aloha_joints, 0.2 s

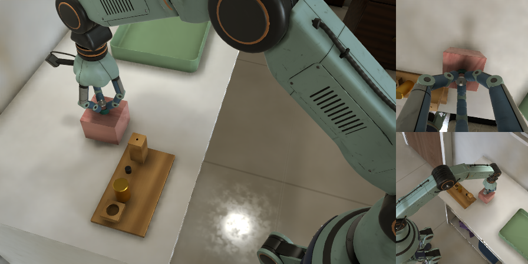R joints -4 42 67 2 60 92, 600 56 94, 0 5 -100, 2 -100 -5, 13, tips 0 -16 145, 12 7 144, -13 7 145. Torso joints 217. Base. Camera 120 394 733, 32 -51 -80, -81 -59 5
[-0.073, 0.732, 1.177, 0.037, 1.052, 1.608, 0.09, 0.000, -0.016, 0.145, 0.012, 0.007, 0.144, -0.013, 0.007, 0.145, 0.217, 0.000, 0.000, 0.000]

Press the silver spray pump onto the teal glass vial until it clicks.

[-0.073, 0.741, 1.174, 0.037, 1.052, 1.608, 0.12, 0.000, 0.009, 0.129, -0.017, -0.010, 0.122, 0.018, -0.012, 0.119, 0.217, 0.000, 0.000, 0.000]
